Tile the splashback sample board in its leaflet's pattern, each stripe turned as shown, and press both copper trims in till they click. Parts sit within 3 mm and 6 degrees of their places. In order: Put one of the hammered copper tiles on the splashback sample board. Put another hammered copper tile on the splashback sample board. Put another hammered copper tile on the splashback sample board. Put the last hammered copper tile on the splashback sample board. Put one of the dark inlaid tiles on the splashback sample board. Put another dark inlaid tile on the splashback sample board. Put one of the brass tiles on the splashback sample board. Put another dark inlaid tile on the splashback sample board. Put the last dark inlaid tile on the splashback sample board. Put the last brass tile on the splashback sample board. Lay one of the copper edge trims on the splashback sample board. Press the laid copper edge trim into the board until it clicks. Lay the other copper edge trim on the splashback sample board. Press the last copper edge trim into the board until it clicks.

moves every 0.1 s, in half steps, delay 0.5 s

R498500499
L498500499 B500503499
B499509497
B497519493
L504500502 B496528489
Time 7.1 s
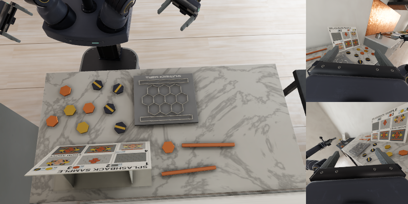C568 R371701415588507453455541421110e336642495 L518695421435507424424495565110e514686531

R505498502 B495538486
B495545483
B494553480
B493559478
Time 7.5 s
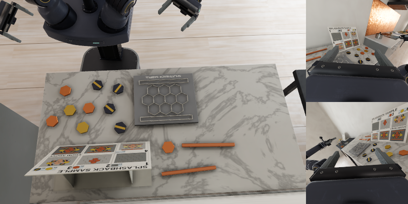C568 R372701415588507453454541421110e338642495 L519695420435507425424495565110e516686530

B492564476
B492566476
B492569475
B493571474
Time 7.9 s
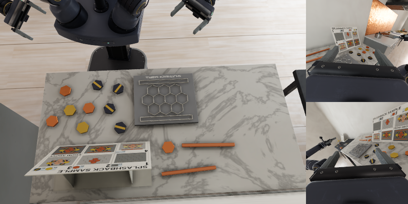C568 R386701418586507449451541423110e353642499 L533695416431507428427495568110e532686527

B493570474
B492569474
B492563476
B493561477
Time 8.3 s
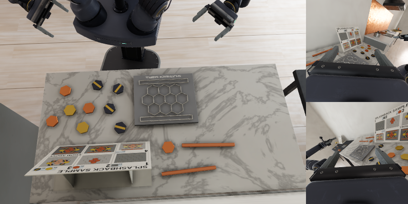C568 R408701421582507443446541427110e380642504 L555694409426507433432495573110e560686520

B494554480
B494547483
B495540485
L497498501 B496531488
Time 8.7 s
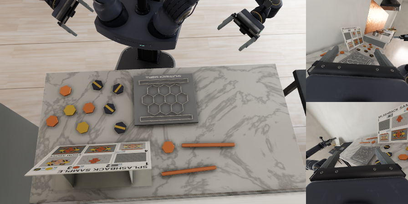C568 R432701422577507437440541431110e410642507 L578695399421507438438495578110e591686509

B497523491
B498511496
hold
B500501500
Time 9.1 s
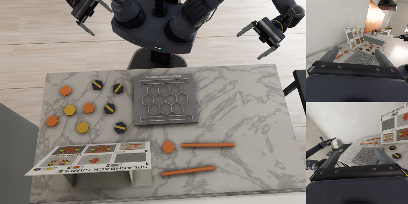C568 R451701422573507432436541435110e435642508 L595695390418507443443494582110e616686499

hold
B500503499
B500504498
B499505498
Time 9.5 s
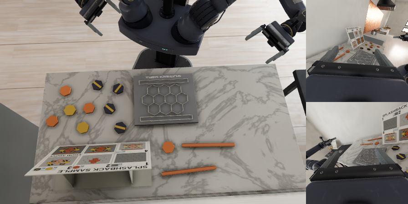C568 R457701421572507431435541436110e446642508 L600695387417507445445495583110e626686494

B499505498
B499506498
B499507498
B499507497
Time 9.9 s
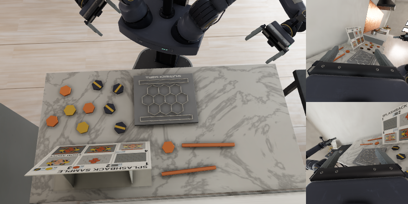C568 R458701421572507431435541437110e446642508 L600695386417507445445495583110e627686494

B499508497
B499509497
B499510497
B499510496
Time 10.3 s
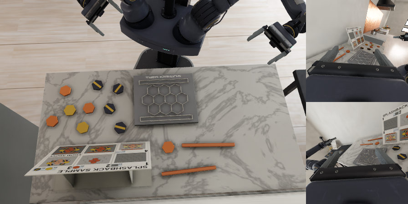C568 R460701421571507430434541437110e449642508 L602695386416507446445495583110e629686492

B499510496
B498510496
B498511496
B499511496
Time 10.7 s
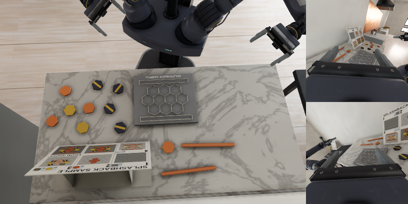C568 R462701421571507430434541438110e452642508 L605695384416507446446495584110e633686491

B499511496
B499511496
B498511496
B498510496
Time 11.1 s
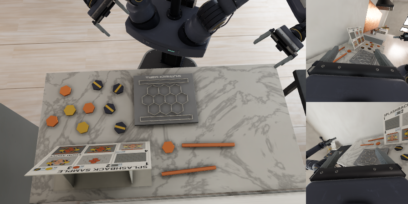C568 R466701421570507429433541438110e457642507 L608695382415507447447495585110e637686489

B499510496
B499510496
B499510496
B499509497
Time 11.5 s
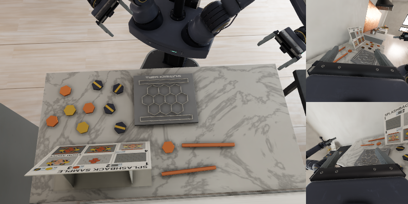C568 R469701420569507428432541439110e462642507 L611695380415507448448495585110e641686486

B499508497
B499508497
B499507497
B499506498
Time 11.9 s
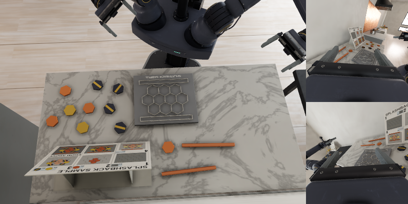C568 R473701420568507427432541440110e466642507 L614695378414507449449495586110e646686484

B499505498
B499505498
B499504499
hold
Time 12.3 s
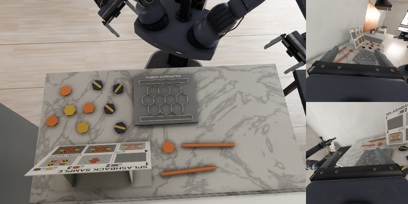C568 R476701419568507427431541441110e470642507 L617695376414507450450495586110e649686482

B500501499
hold
hold
hold
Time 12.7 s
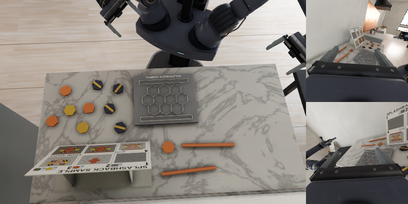C568 R478701419567507426431541441110e472642506 L618695375413507451450495587110e652686480

hold
hold
hold
hold
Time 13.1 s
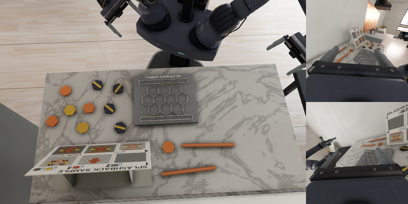C568 R478701419567507426431541441110e473642506 L619695375413507451450495587110e652686480

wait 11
R480508482502500501460 L484500477501498498460
R461518461503502503460 L466502454504496495460
R443526442509506510460 L449506433509494489460
R435530434512510516500 L442508424514490482500
R429532429517516521468 L435512420518486480500e473430438
R426534425522518525500 L429516420519484478468e463426435
R424534424523518528500 L425520423520482476500e450422431
R423534422521520527500 L420522425520482476500
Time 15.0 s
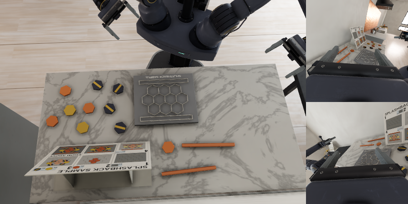C568 R474703415567509426430541442110e468642502 L615695370414509450449494586110e653684476

R421536423517528521500 L417528430520482476500
R421536423511536514500 L415530436520484476500
R421536427509538510500 L414534442520484476500
R422536430509538510500 L414536448519482478500
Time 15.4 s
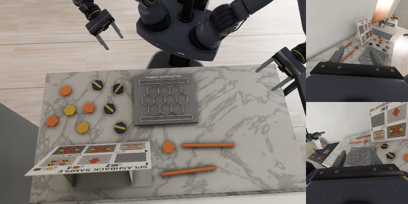C568 R460709400557527422419537453067e461644495 L602698353421527445441492580070e648670463

R421538432508538512500 L411538454512476483500
R422538434508538512500 L414540457503470488500e372462454
R421540436509538510500 L414542462500468491500
R419542437509540510500 L413544465497468492500
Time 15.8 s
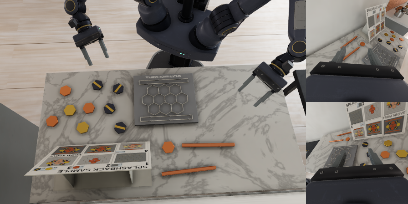C568 R446716385540543419409529470067e454646486 L587703340433546442432492573067e632653447

R419546442509538510500 L413548465498474495500
R420548444508538512500 L412548467500482496500
R419552446508538512500 L414552468
R419552451509538510500e483552425 L415556471
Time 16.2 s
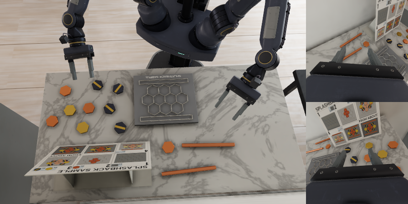C568 R427726368511551415402522501067e449650475 L566712327451561438419495558067e605641433

R423552457509536510500e488552424 L427558472
R432550461507532510500 L434556475
R435554464507530510500 L440564478e524548408
R440560467505524509500 L444576479e511558406
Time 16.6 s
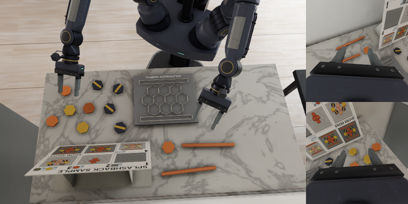C568 R412734356487556418404515525067e444657461 L549721320466563430410500543067e580641424

R456562476504516506500 L455584482e507564411
R474556489501510503500 L472584490e506566422
R490536498 L486578496e510560434
R499514502 L496562500e509550451
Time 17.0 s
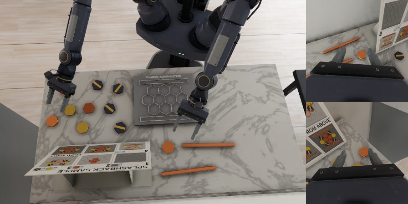C568 R394748344460559429415505552067e440669446 L530736313468564430409501541067e577648408

L501538503499500502500e507534470
L503516503
hold
hold
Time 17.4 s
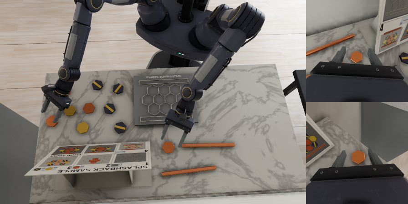C568 R384761338450559437422500563067e439681435 L520754309468564430409500541067e578660390

hold
hold
hold
R503498503
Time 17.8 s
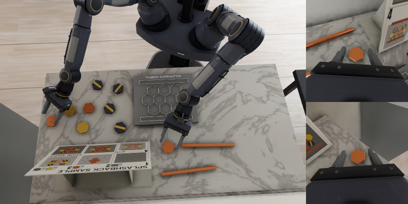C568 R384763338449559437422500563067e438683435 L520763309468563429409500541067e580667383

hold
R503498503
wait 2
R498516499
R494534495500502500500
R494540495 L502498501
R495526496499502502474
R498514499
R500506500500500500500
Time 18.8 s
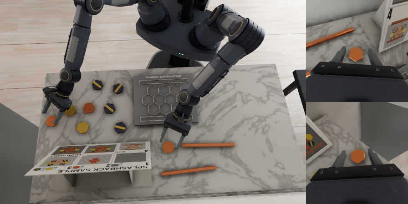C568 R384763338449559437422500563067e438683435 L520763309468563429409500541067e580667383

hold
hold
hold
R503486503
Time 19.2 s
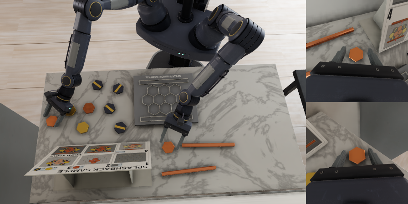C568 R382770337448559438423500564067e437688432 L520763309468563429409500541067e580667383

R503470503500500500490
R505446502500498500500
R515430505500496500500
R541422512500492500500
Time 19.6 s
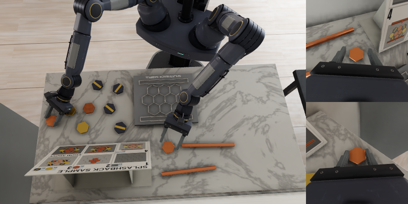C568 R382771337448559438423500564049e437689432 L520763309468563429409500541067e580667383

R571428517500486500500
R596452521500482500500
R609478525500480500500
R613494526500480500500
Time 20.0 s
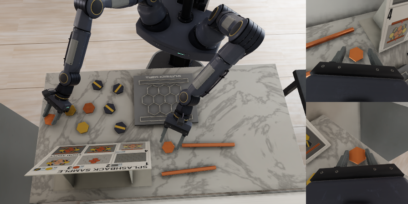C568 R383763337449559437423500563049e438685433 L520763309468563429409500541067e580667383

R615498527500480500500
R614500525500480500500
R617500524500480500500
R616500525500480500500
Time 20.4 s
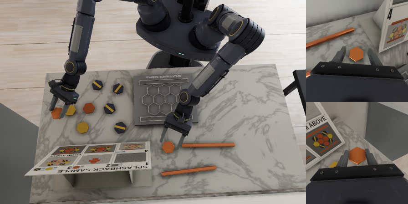C568 R398751340456559432416500555049e443672440 L520763309468563429409500541067e580667383

R612498524498482499500
R614500525499480497500
R616500525501480498500
R614498525500480500500
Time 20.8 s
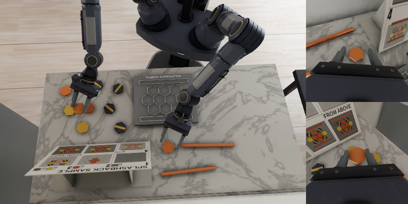C568 R423750345466559427409499542049e442666448 L520763309468563429409500541067e580667383

R614498525500480500500
R614500525500480500500
R611500526500480500500
R613500526500480500500e528494477
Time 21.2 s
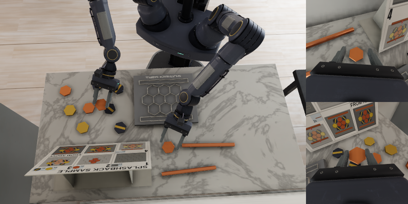C568 R447750351477559422404500529049e442663451 L520763309468563429409500541067e580667383

R616498525500480500500
R614502525500482500500
R611508526500482500500
R601524523500484500500
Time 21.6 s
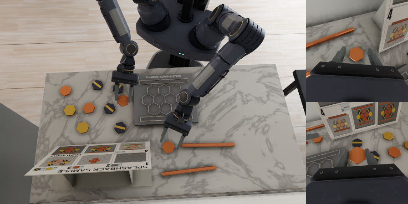C568 R471750356488559420401500515049e446662450 L520763309468563429409500541067e580667383

R580538518500490500500
R552548512
R523546508
R505530504
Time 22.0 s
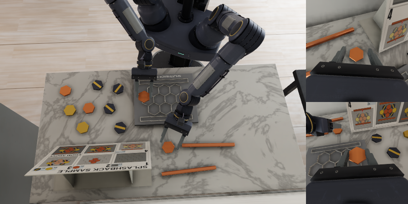C568 R495751361500559419400500500049e452661445 L520763309468563429409500541067e580667383

hold
hold
hold
hold
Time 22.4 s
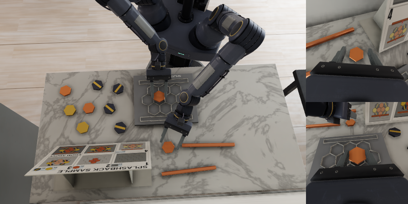C568 R509758364504559419400499494049e457667433 L520763308468563429409500541067e580667383

hold
R497498501
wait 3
R502506501500498500500
R502512501
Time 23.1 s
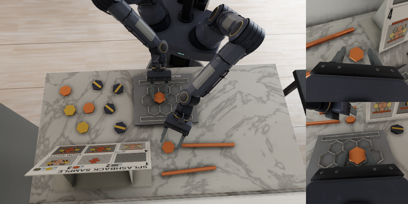C568 R510762364504559419400500494049e457670430 L520763309468563429409500541067e580667383

R499514502
R499512502
R501510503
R501506503500500500510
R499502502500500500509
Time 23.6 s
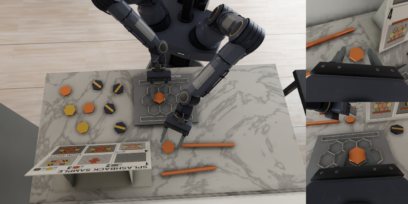C568 R510763364505559419400500494049e457671430 L520763309468563429409500541067e580667383

R499500502
hold
hold
hold
